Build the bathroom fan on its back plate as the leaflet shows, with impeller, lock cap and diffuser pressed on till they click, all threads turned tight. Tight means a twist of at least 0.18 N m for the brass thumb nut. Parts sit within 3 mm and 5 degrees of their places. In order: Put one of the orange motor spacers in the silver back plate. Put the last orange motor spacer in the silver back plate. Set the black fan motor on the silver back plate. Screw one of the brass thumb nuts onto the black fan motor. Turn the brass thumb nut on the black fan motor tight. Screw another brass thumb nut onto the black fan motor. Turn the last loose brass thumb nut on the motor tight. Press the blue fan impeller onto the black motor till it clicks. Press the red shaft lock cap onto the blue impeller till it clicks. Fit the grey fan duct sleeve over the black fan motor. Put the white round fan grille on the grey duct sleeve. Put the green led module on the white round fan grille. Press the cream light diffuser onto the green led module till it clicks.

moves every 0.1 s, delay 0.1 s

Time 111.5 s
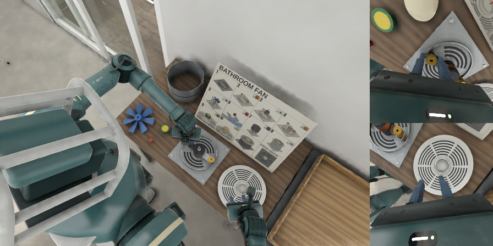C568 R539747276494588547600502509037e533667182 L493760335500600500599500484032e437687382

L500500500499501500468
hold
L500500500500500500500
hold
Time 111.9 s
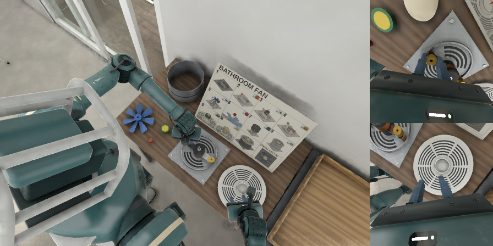C568 R539747276494588547600502509037e533667182 L493760335500600500599500484025e437687382

L500500500500512500500
L500500499500534500500
L500500499500550500500
L500500499500555500500
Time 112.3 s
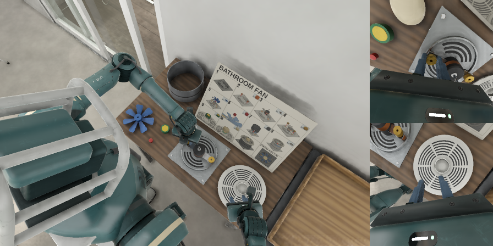C568 R539747276494588547600502509037e533667182 L493760336500600500583500444024e438684383

L500500499500555500500
L500500500500555500500e506486501
L500500500500555499500
L499500500500555499500
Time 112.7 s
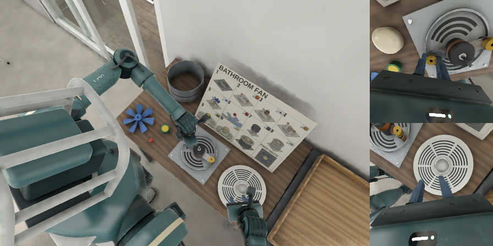C568 R539747275494588547600502509037e533667182 L493760335500600500515500401024e441679383

L499500500500555500500
L499500500500555500500
L500500500500555500500
L500500500500555500500e505489499
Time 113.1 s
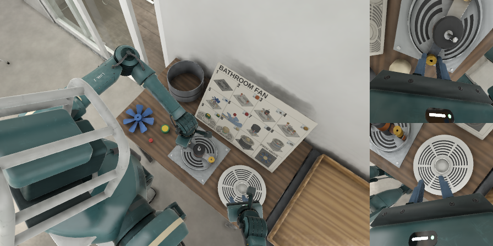C568 R539747276494588547600502509037e533667182 L493760335500600500437500422024e443675383

L500500500500555500500
L500500500500555500500
L500500500500555500500
L500500500500555500500
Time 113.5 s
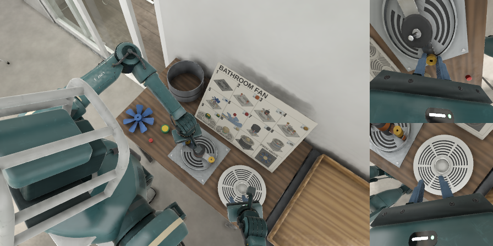C568 R539747276494588547600502509037e533667182 L493760335500600500400500494024e445671382

L500500500499555500500e505489498
L501500500499555500500
L501500500500555500500
L501500500500555500500
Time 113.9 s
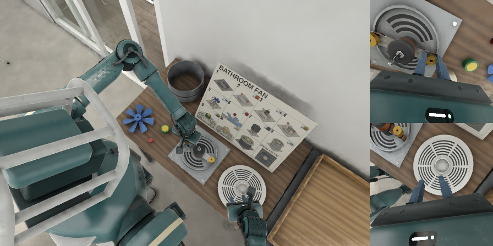C568 R539747276494588547600502509037e533667182 L493760335499600500428500569024e446667381

L501500500500555499500
L501500500500555499500
L501500500500556500500
L501499499499555500500e504493497
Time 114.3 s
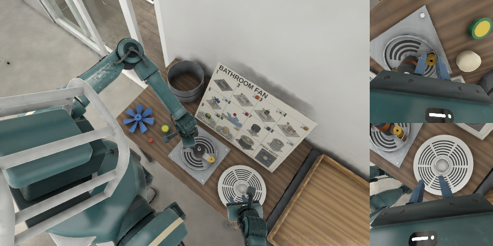C568 R539747276494588547600502509037e533667182 L493760336499600500502500600024e448665381

L501499499499543500500
L501499499499521500500
hold
hold
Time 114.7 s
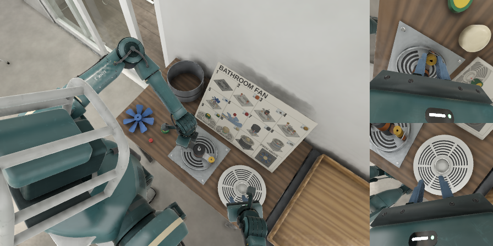C568 R539747276494588547600502509037e533667182 L493760336499600501540500592024e449663380

L501499499499500500510
L501499499499500500508
hold
L500501500500499500500
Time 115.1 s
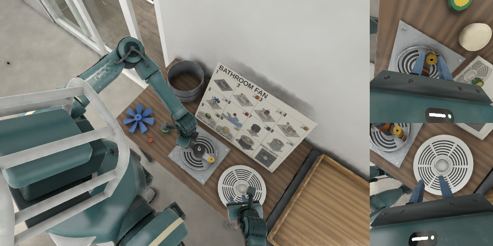C568 R539747276494588547600502509037e533667182 L493759335499600500540500591032e449663380

L500501500500496500500
L500500500500477500500
L500500500500456500500
L500500500500447500500
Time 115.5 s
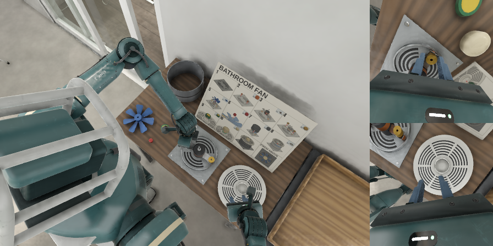C568 R539747276494588547600502509037e533667182 L493760335500600500508500600032e448665381

L500500500500445500500
L500500500500445500500e498505501
L500500500500445500500
L500500500500445500500
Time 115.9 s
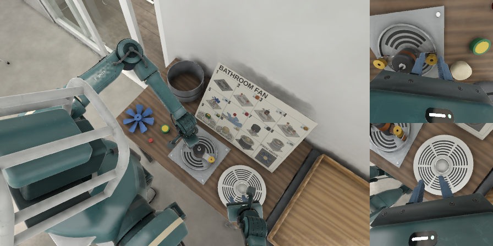C568 R539747276494588547600502509037e533667182 L493760335500600500432500573032e446667381

L499500500500445501500
L500500500500445501500
L501500501500445500500
L500500500500445500500e496507502
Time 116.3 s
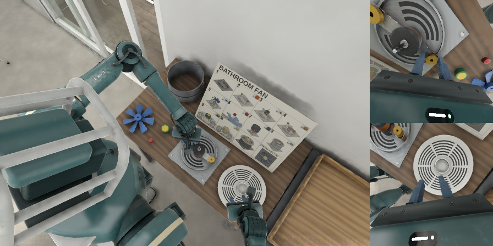C568 R539747276494588547600502509037e533667182 L493760335500600500400500500032e444671382

L499500500501445500500
L500500500501445500500
L500500500500445500500
L500500500500445500500
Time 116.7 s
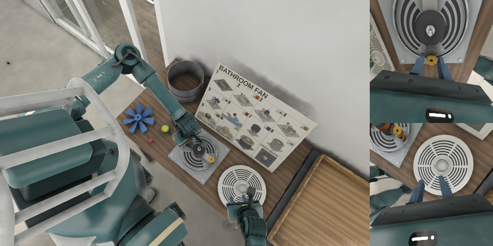C568 R539747276494588547600502509037e533667182 L493760335500600500433500426032e443675383

L500500500500445500500e496507501
L500500500500445500500
L500500500500445500500
L500500500500445500500
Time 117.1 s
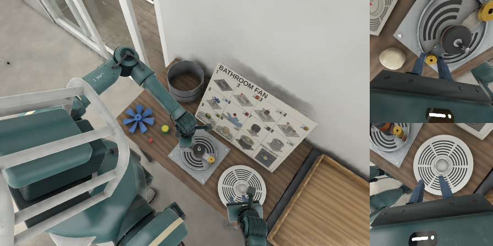C568 R539747276494588547600502509037e533667182 L493760335500600500509500400032e441678383

L500500500500445500500
L500500501500445501500
L500501500500445501500e497509499
L500501500501445500500
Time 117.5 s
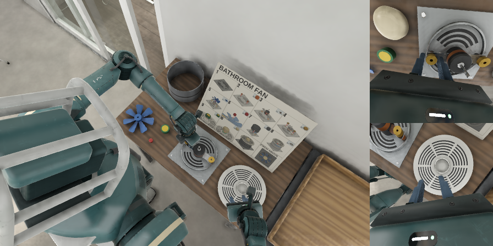C568 R539747276494588547600502509037e533667182 L493760335499600500579500439032e438683383

L500500500501449500500
L500500500500468500500
L500500500500489500500
hold
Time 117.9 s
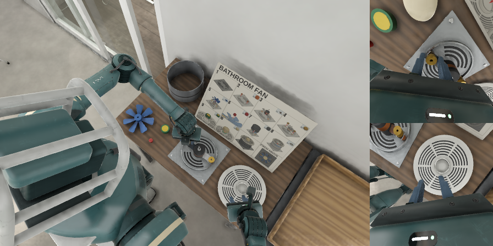C568 R539747276494588547600502509037e533667182 L493760335500600500599500484032e437686382

L500500500500500500468
hold
hold
hold
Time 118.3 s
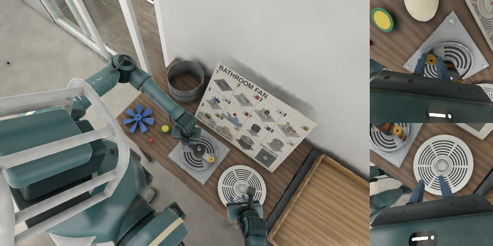C568 R539747276494588547600502509037e533667182 L493760335500600500599500484025e437686382

L500500500500504500500
L500500500500523500500
L500500500500544500500
L500500500500554500500
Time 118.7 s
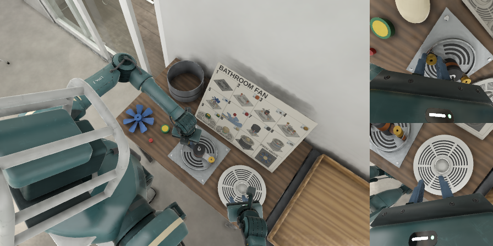C568 R539747276494588547600502509037e533667182 L493760335500600500588501452025e438684382

L500500500500555500500e506486501
L500500500499555500500
L500500500499555500500
L500500500500555500500
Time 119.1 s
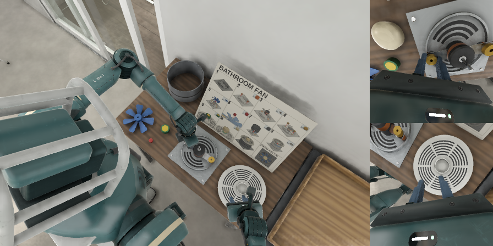C568 R539747275494588547600502509037e533667182 L493760335499600500524500403025e440679383

L500500500500555500500
L500500500499555500500e505488500
L500500500499555500500
L500500500499555500500
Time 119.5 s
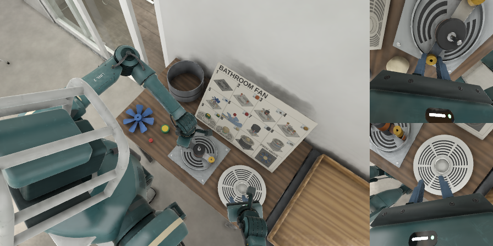C568 R539747275494588547600502509037e533667182 L493760335499600500445500416025e443675382

L500500500499555500500
L500499500499555500500
L500499500499555500500e504490499
L500499500500555500500
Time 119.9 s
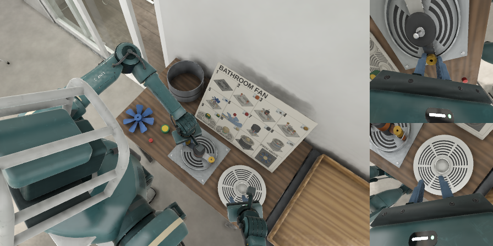C568 R539747276494588547600502509037e533667182 L493760335500600500401500484025e444671382

L500499500500555500500
L500499500500555500500
L501499500500555500500
L501499500499555500500e504491498
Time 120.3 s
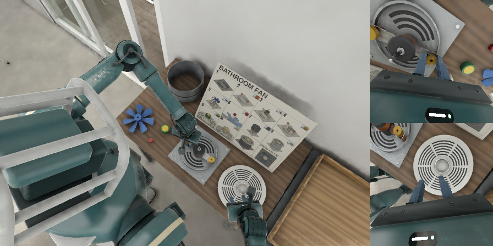C568 R539747276494588547600502509037e533667182 L493760335499600500421499561025e446668381

L501499500499555500500
L501499500500555499500
L501499500500555499500
L501499499499555499500
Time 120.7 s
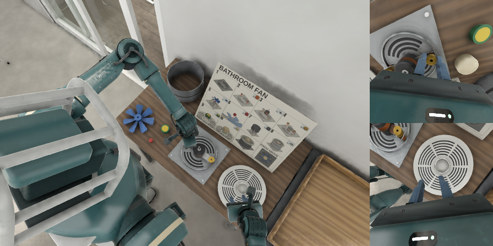C568 R539747276494588547600502509037e533667182 L493760336499600500491499600025e448665381

L501499499499552499500e504492497
L501499499499533500500
hold
hold
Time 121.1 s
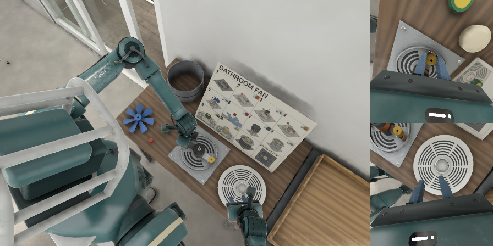C568 R539747276494588547600502509037e533667182 L493760336499600500540500592025e449663380

hold
L501499499499500500510
L501499499499500500507
hold
L500500500500499500500
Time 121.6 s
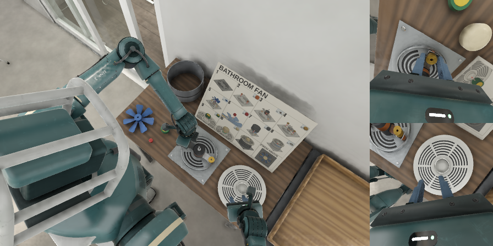C568 R539747275494588547600502509037e533667182 L493759335499600500541500591032e449663380

L499501500500487500500
L499501500500466500500
L500500500500450500500
L500500500500446500500
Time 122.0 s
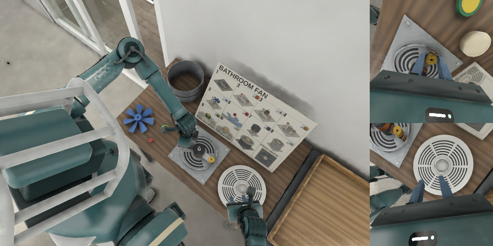C568 R539747276494588547600502509037e533667182 L493760335500600500508500600032e448664381

L500500500500445500500
L500500500500445501500
L500500500500445501500
L500500500500445500500
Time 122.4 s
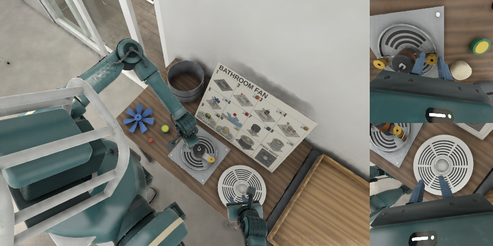C568 R539747276494588547600502509037e533667182 L493760335499600500432500573032e446668381

L500500500500445500500e497504502
L500500500500445500500
L500500501501445500500
L499500500500445500500
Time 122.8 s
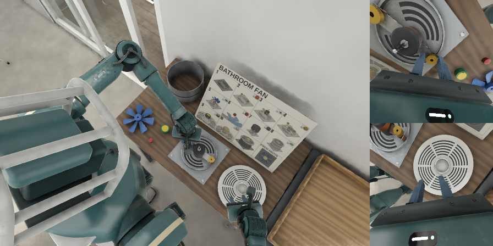C568 R539747276494588547600502509037e533667182 L493760335500600500400500500032e445670382

L500500500500445500500
L500500500500445500500
L500500500500445500500
L500500500500445500500
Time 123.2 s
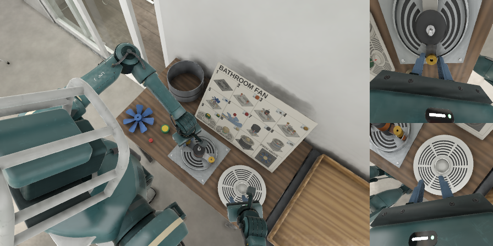C568 R539747276494588547600502509037e533667182 L493760335500600500433500426032e442675383

L500500500500445501500e497508500
L500500500500445501500
L500501500500445500500
L500500500501445500500
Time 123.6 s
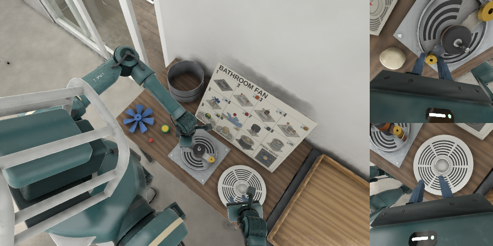C568 R539747276494588547600502509037e533667182 L493760335499600500509500400032e440679383

L500500500500445500500
L501500501500445500500e496508500
L500500501500445501500
L500500500500445501500
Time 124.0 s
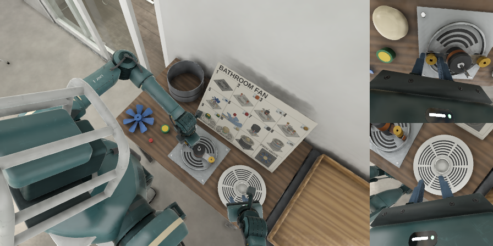C568 R539747276494588547600502509037e533667182 L493760336500600500579500439032e438683383

L500500500501458500500
L500500500501480500500
L500500499500495500500
hold
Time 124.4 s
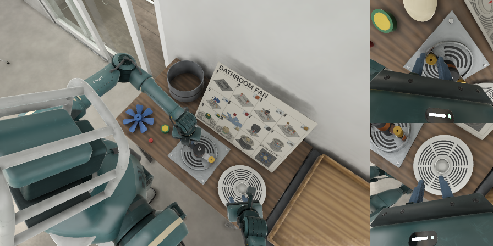C568 R539747276494588547600502509037e533667182 L493760336499600500599501484032e437686382

L500500500500500500468
hold
hold
hold
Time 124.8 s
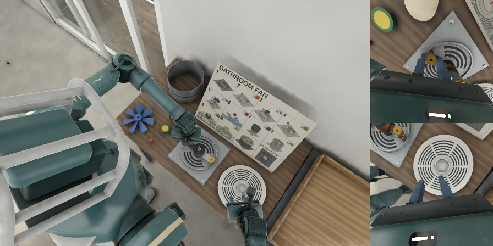C568 R539747276494588547600502509037e533667182 L493760335499600500599501484025e437686382

hold
hold
L500500500500513500500
L500500500500535500500
L500500500500550499500
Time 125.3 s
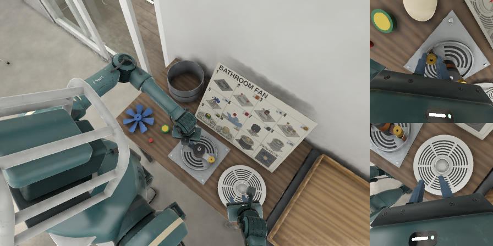C568 R539747276494588547600502509037e533667182 L493760335499600500595501470024e438685382

L500500500499554499500
L500500500499555500500e506486501
L500500500500555500500
L500500500500555500500
